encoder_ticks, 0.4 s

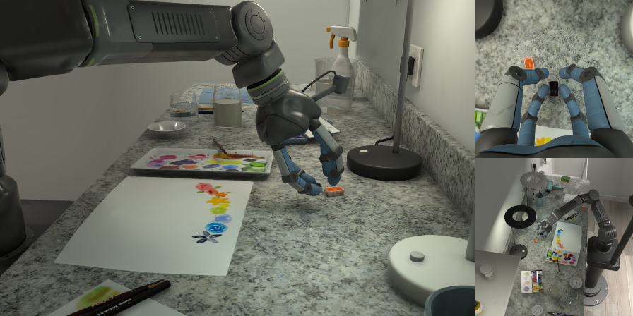R joints 61 60 98 111 98 -66 5, 566 48 51, 50 5 -87, -53 -77 -35, 29, tips 0 -22 146, 22 0 146, 0 23 147, -23 0 147. Camera 502 -658 322, -8 94 -32, 100 9 -1
2746,2733,3161,3312,3162,1302,2105,29,0,-22,146,22,0,146,0,23,147,-23,0,147

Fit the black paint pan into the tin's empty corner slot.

2680,2690,3182,3281,3198,1268,2144,27,0,-22,147,23,0,146,-1,22,147,-22,1,147
